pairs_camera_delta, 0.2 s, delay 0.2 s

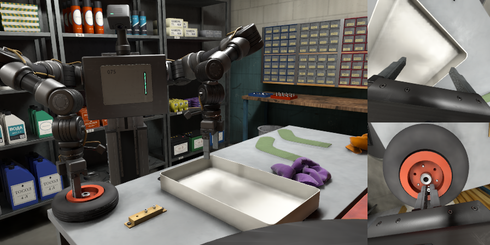R -329 220 887, 3 97 23, 59 17 -79, 9. L 101 102 1054, 3 97 23, 35 -22 91, 110. Base. Camera 460, -3 -97 -23

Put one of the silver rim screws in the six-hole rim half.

R: position x=+0 y=+6 z=+2 rotation rx=+0.1 ry=+0.1 rz=-0.5 grip=+15 | base forward=+0 left=+0 turn_left=+0.0
